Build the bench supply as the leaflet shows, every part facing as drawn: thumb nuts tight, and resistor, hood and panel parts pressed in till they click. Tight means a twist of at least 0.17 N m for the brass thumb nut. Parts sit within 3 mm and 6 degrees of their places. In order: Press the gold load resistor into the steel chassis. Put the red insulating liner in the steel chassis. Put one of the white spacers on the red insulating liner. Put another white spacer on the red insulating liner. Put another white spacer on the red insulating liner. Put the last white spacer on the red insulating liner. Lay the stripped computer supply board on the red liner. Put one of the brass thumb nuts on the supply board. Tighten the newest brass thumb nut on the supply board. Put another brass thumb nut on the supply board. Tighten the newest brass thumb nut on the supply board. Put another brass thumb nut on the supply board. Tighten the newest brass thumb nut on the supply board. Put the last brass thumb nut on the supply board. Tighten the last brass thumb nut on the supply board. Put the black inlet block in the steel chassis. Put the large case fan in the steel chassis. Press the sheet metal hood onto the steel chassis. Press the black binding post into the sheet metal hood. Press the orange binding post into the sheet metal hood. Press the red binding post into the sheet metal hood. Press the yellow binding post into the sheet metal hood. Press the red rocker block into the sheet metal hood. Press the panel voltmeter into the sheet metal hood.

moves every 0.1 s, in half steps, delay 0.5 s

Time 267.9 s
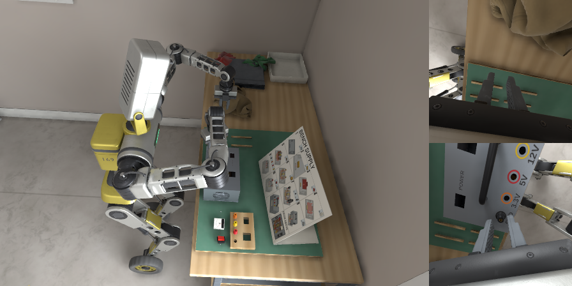C549 R504748458500600500412500453026e502694386 L517757533500600500600500497024e454702567

R541528385
R541528385
R541530385
R539540387
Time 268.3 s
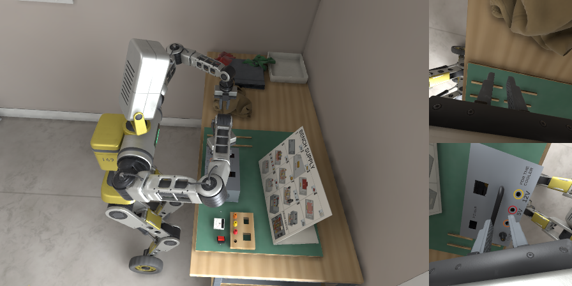C549 R512747435500600501412501453029e498695364 L517758533500600500600500497024e454702567

R536552395
R528572418
R519584446e482530476
R511572473
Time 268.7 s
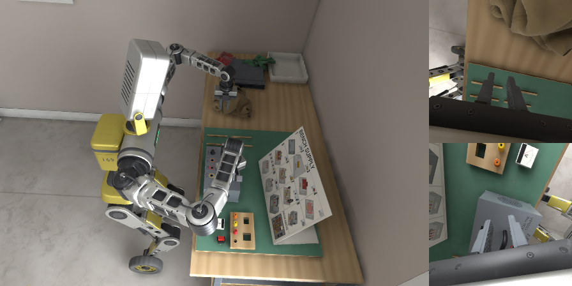C549 R521753410500600500412500453029e491700345 L517757533500600500600500497024e454702567

R505548490
R500524498
R500508500
hold
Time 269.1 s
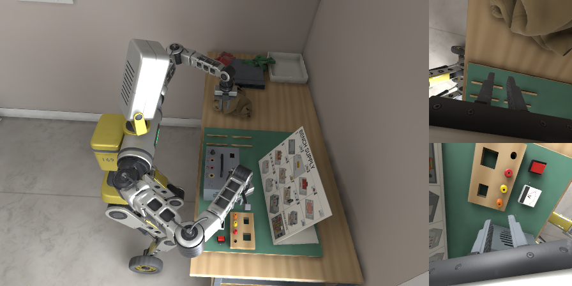C549 R527768393500600500412500453029e484708335 L517757533500600500600500497024e454702567

hold
R500514500
R500528502
R500532502
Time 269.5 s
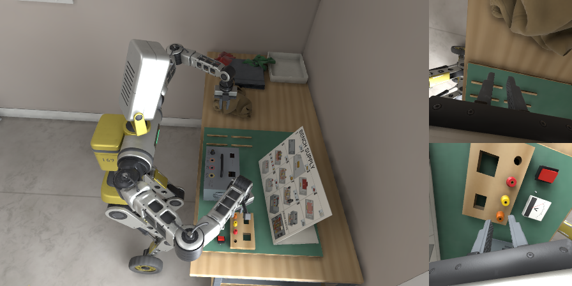C549 R528774391500600500412500453029e484710335 L517757533500600500600500497024e454702567

R500526502
R500516500
R500504500500500500471
hold
R500500500
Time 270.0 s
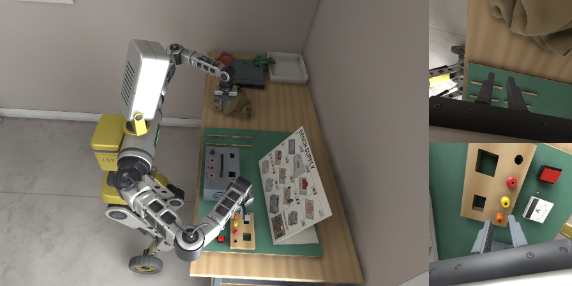C549 R528778391500600500412500453029e484712335 L517757533500600500600500497024e454702567

hold
R500498500
R500486500
R500468500
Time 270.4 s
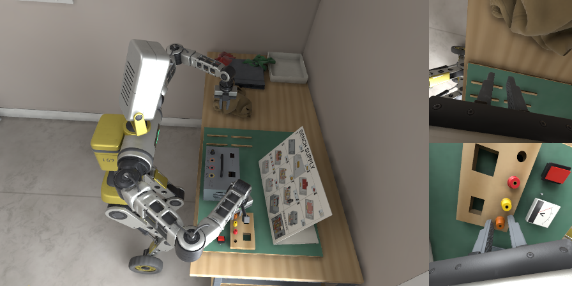C549 R528781391500600500412500453013e484713335 L517757533500600500600500497024e454702567

R500438502
R497414506
R492402521500496500500
R482402541500494500500
R472418566500492502500e523456534
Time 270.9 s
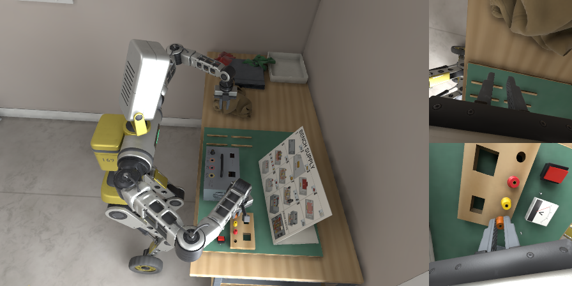C549 R528778391500600500412500453013e484712335 L517757533500600500600500497024e454702567

R464440585500490502500e532458549
R459460599500488500500
R458470605500486500500
R458474605500486500500
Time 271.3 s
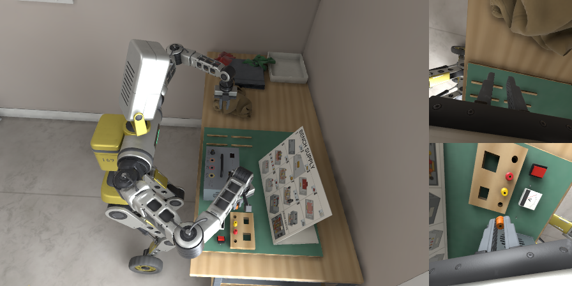C549 R526758396501600500413501451013e485704337 L517757533500600500600500497024e454702567

R456476604500488500500
R456478604502488500500
R456482602502486500500
R461504591502488500500
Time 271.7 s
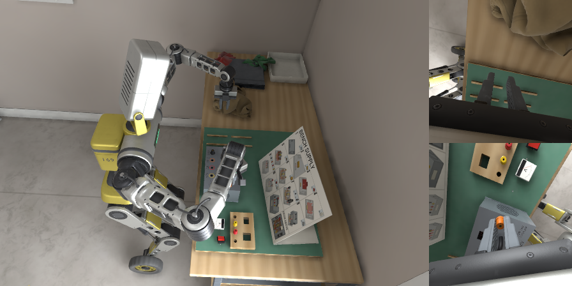C549 R518747416500600500418500443013e492697349 L517758533500600500600500497024e454702567

R469528575500490500500
R479548552e512512547
R487558529502496500500
R495552514502498500500
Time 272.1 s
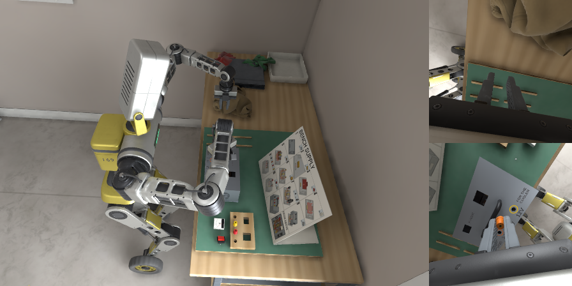C549 R508743438500600500424500435013e499692367 L517757533500600500600500497024e454702567

R500540504
R500520500
hold
R500500500
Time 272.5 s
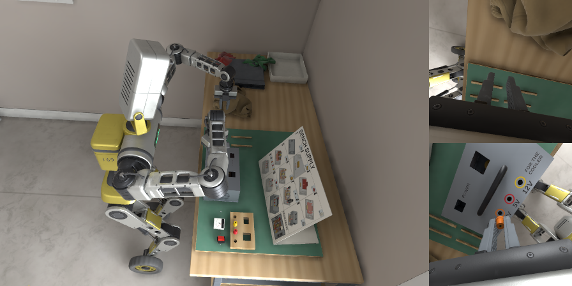C549 R503752451500600500427500432013e501695378 L517757533500600500600500497024e454702567

hold
hold
R500502500
R500504500
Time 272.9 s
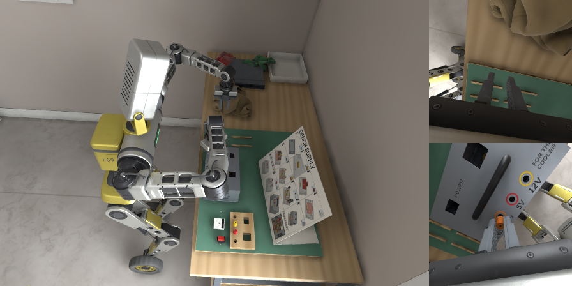C549 R503757451500600500427500431013e502698379 L517757533500600500600500497024e454702567

R500508500
R500510500
R500510500
R500510500
R500510500
R500510500
